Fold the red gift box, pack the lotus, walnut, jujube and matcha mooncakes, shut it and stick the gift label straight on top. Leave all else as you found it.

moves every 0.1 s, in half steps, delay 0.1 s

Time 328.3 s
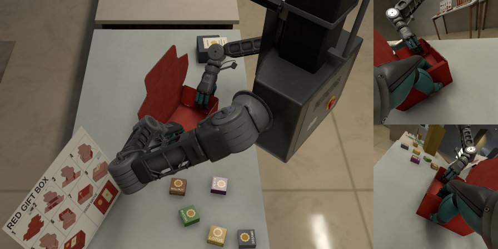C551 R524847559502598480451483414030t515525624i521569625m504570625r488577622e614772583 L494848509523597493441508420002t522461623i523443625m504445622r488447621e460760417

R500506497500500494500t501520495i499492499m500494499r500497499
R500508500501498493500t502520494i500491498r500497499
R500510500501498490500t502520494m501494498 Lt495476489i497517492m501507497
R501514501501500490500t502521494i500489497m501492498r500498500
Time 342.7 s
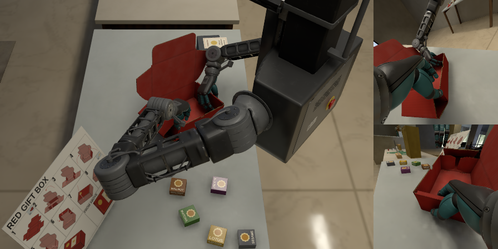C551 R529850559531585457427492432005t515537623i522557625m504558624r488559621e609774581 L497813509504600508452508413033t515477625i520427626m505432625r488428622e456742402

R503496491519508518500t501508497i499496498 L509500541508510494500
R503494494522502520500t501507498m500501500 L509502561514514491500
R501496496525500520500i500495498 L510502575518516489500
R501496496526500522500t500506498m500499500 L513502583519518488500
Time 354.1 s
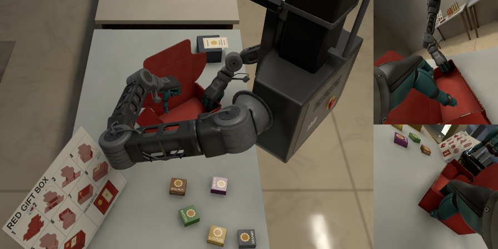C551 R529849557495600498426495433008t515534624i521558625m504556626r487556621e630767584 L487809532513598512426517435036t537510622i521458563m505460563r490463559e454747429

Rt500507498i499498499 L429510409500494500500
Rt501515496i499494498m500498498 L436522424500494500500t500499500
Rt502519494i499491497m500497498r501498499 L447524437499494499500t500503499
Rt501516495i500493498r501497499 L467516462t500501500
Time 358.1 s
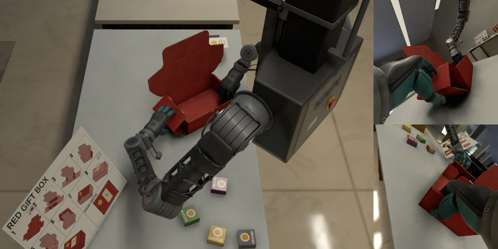C551 R547849570495600498426495433004t516535624i521555624m504554625r487552622e642757585 L485837530536568564467574441067t515494625i521412626m504412625r488412622e483784410

L529486522490510507500
L525482520483516512500
L531486523478522515500
L538494527475528518500
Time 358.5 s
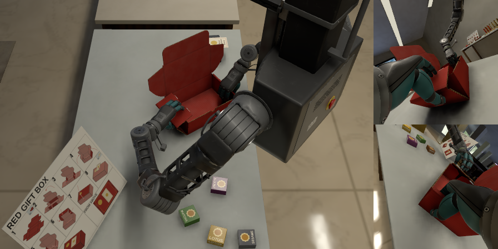C551 R547849570495600498426495433004t516535624i521555624m504554625r487552622e643757585 L492835535537575555458566438068t515495624i521412626m504412625r488412622e482784414

L539500525472534521500
L536506523471536525500e454458572
L532512519474534528500t500498500e464460573
L524518512477524528500e475466562
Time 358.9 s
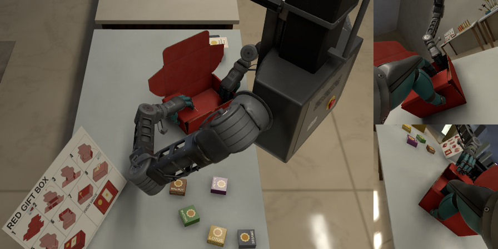C551 R547849570495600498426495433004t516535624i521555624m504554625r487552621e643757585 L500836539533589530433545441068t515495624i521412626m504412625r488412622e472776426

L517518505480516525500
L507512501486508515500t501497500
Rt500515495i500493497
L500502500500500500500
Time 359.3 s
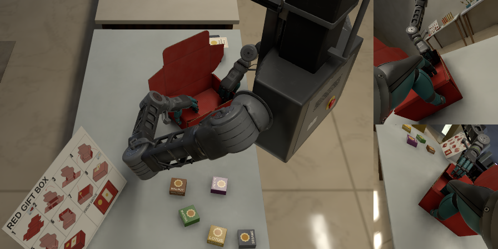C551 R547849570495600498426495433004t516535624i521555624m504554625r487552621e642757585 L502839539522596515422527444067t515494624i521412626m504412625r488412622e468771436

hold
Rt500511496i500494498m501497498 Li500504500m500505500r500505500
Rt500504499i500498499m500499499r500499500 L500502500499500501500t500499500
Rt500499500i500501500m500501500r500501500 L499504499i500504500m500505500r500505500
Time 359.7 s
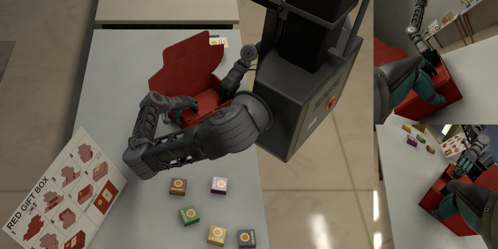C551 R547849570495600498426495433005t516535624i521556624m504554625r487552622e642757585 L502839539522596516422527444065t515494624i521414626m504415626r488415622e468771436

Rt500497500i500503500m500503500r500503500 L499506499499500504500i500504500m500499500r500505500
Rt500495500i500505500m500505500r500504500 L498508496499500504500t500499500i500504500r500505500
Rt500484499i500518500m500519500r500519500 L497506497497500506500i500505500r500505500
R501498501t500474500i500525502m500524501r500532500 L497508497497500506500t500491500i500502499m500503499r500502500
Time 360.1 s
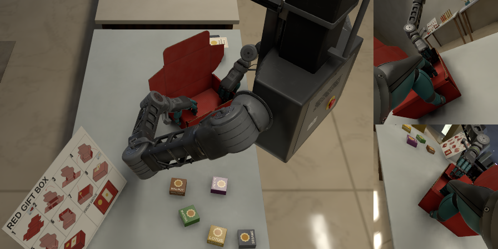C551 R547849570495600498426495433014t515530624i521560624m504559625r487556622e642757585 L502841539519597514421524444062t515494624i521419626m504415626r488421622e468770436

R501486501t500470500i500532501m500533500r501531501 L497508497497500506500i500502499
R501472499 L497510494497500506500t500492500i500504500m500505500r500501500
R500456500r500513499 L496510496497500506500i500506500m500504500
R500446500500498500500t500497500m500504500 L496510496497500506500t501495500i500507500
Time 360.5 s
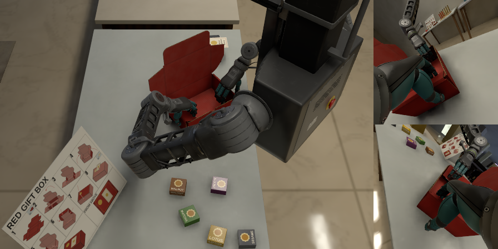C551 R547845570495600498426495433080t515499624i521594626m504594625r488590623e643755586 L501842538515598513420520443055t515488624i521419625m504418625r488422622e467770437

R500436497 L494510495496500504500t501495500i500507500m500504500r500502500
R498432496500500500500 L494510495496500504500t500495500i500507500m500504500
R497434497 L496508496496500507500m500504500
R496444496 L497508497496500507500t500495500i500506499m500504500r500501500
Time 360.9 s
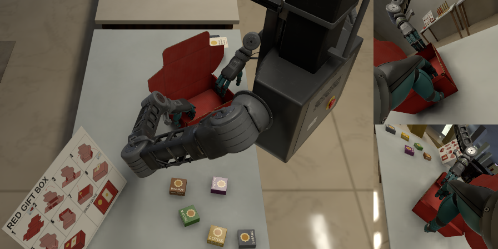C551 R547833570494600498426495432083t515497625i521596626m504596626r487597622e646749588 L500844537512599511420516443047t515485624i521423626m504422625r488424622e467769437

R488460495 L496508496497500506500t500495499i500506499m500504500
R480474495499502501500 L496510496497500506500t500494499i500507499m500504500r500501500
R467484494496506502500 L494510495497500506500t500493499i500507499m500504499r500502500
R457488493494508503500 L496508496497500506500t501493499i500507499m500504499
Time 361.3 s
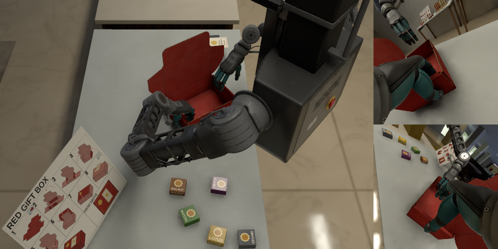C551 R544823569494600498426494433083t515497625i521596626m504596626r487597622e647746589 L499846536507599508419510442036t515479624i521429625m504428625r488425622e467768438

R449488493495510506500e473520505 L496508496497500506500t501492499i500507499m500504499r500502500
R446490493495512506500 L497506497497500506500t501492499i500507499m500503500r500502500
R446492493495512506500 L500504497t500492499i500507499m500504500r500502499
R447492492495510506500 L500502497499500501500t500492499i500507499m500504500r500502499
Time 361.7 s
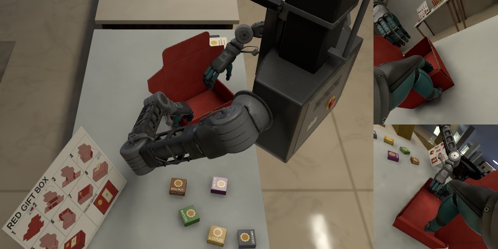C551 R533821568490599494421489440083t515497625i521596626m504596626r487597622e641750589 L498847536503600506419506442024t516472623i521435624m504432624r488427622e466768438

R454492493496508504500 L500502497499500501500t500491498i499507498m500504499r500502500
R463494496496508504500 L500502500t501491498i499508498m500504500
R479498499 Lt501491498i500508498m500504500
R493498499 L501500501t501491498i500508498m500504500r500502500
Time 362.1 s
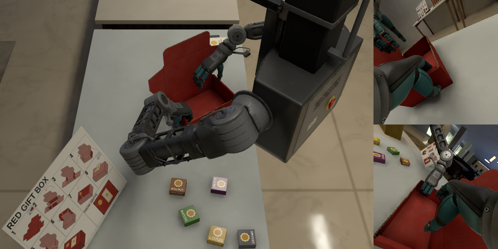C551 R524820566487599492418485444083t515497625i521596626m504596626r487597622e636755589 L498848535502600506419505442013t516466622i520439624m504437624r488429621e466768438

R500498500500500500500 Lt501490497i500509497m500504499r500503500
Lt500489497i499510497m500504499
R500500500 Lt501488496i499511497m500505499r500503499
Lt501487495i499512496r500503499
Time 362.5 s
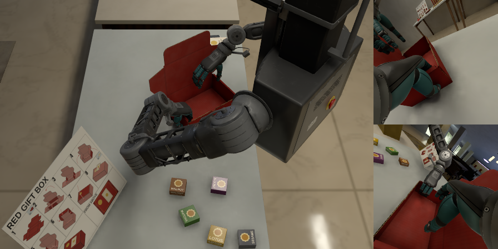C551 R523819566487599491418484445083t515497625i521596626m504596626r487597622e635756589 L498848535502600506419505442007t516463622i521442624m504441624r488432621e466768439

Lt501486495i500513495m500506498
Lt501484494i500513495
Lt502483494i500514495m500506498r500501500
Ri500489501m500486500r500486500 Lt502481492i499515494m501507497r500501500
Ri501485501m499488501r499485501 Lt502480492i498516494m501508497r500502500
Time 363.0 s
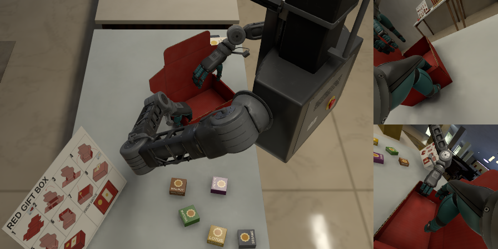C551 R523819566487599491418484445083t515497625i521596626m504596626r487597622e635756589 L498848535502600506419505442004t515462622i521443624m504443624r488435620e466768439

Ri502485501m499488500r497485500 Lt502479491i498517493
Ri502485499m500486497r498486498 Lt502477490i499518492m500509496r500502500
Ri501485498m501486497r500486498 Lt503475490i500519492m500509496r500502500
Ri500485498m501486496r501486497 Lt503474488m500510495r500502500
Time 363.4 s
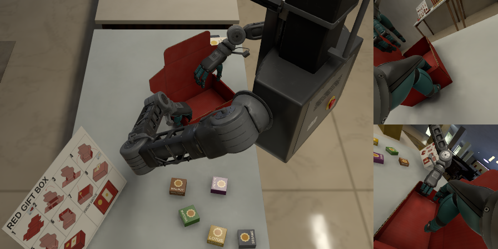C551 R523820566487599491418484445065t515497625i523577627m503579625r485577621e635756589 L498848535502600506419505442004t515462622i520444625m504443624r488437620e466768439

Ri499486496m501487495r502487496 Lt503473488i499520491r500502500
Ri499486496m501487495r502487495
Ri498487495m501488494r502488494 Lm501511495r500502500
Ri498487494m500488493r502488494
